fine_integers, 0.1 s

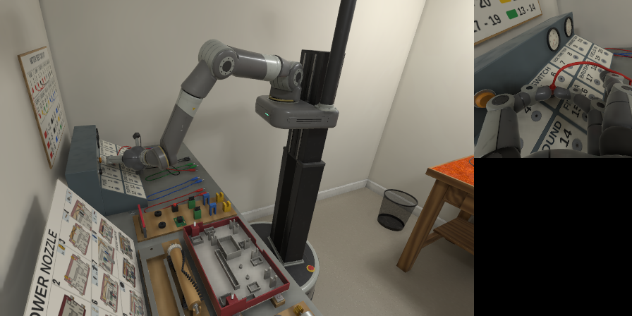R 783 -18 117, 72 -62 -31, -69 -65 -31, 4, tips 0 -15 158, 30 95 176, 0 12 161, -30 94 176. Base. Camera 566 1035 609, -26 -87 -43, -96 26 6
78306,-1786,11677,20579,-11861,17031,367,0,-1522,15839,3034,9475,17589,0,1176,16143,-3034,9432,17598,0,0,0

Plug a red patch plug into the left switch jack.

78457,-1906,11162,20607,-11859,16968,0,0,364,14636,3034,9443,17628,0,-1743,14013,-3034,9384,17645,4,-1,2
